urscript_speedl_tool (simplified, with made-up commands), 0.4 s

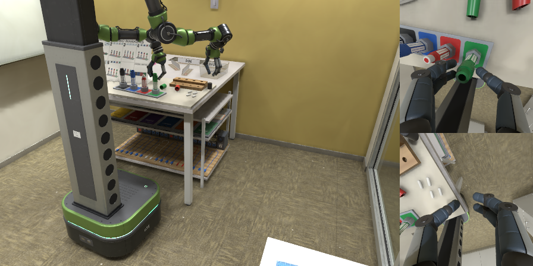R 78 500 1768, 0 100 0, 75 0 -67, 24, tips 0 -21 145, 12 20 147, -12 20 147. L -257 551 1852, -23 97 10, 88 25 -40, 35, tips 0 27 146, 12 -26 147, -12 -25 146. Base. Camera 1437, 1 45 89, 100 -2 0

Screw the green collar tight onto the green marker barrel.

right: speedl(in_tool([0.000, 0.000, 0.000, 0.00, 0.00, 0.00]), a=5)
right: rq_move(207)
right: set_thumb([0.000, 0.000, 0.000])
right: set_index([0.000, 0.000, 0.000])
right: set_middle([0.000, 0.000, 0.000])
left: speedl(in_tool([0.004, 0.001, -0.002, -0.01, -0.25, -1.03]), a=5)
left: rq_move(184)
left: set_thumb([0.000, 0.000, 0.000])
left: set_index([0.000, 0.000, 0.000])
left: set_middle([0.000, 0.000, 0.000])
set_base([0.000, 0.000, 0.000])
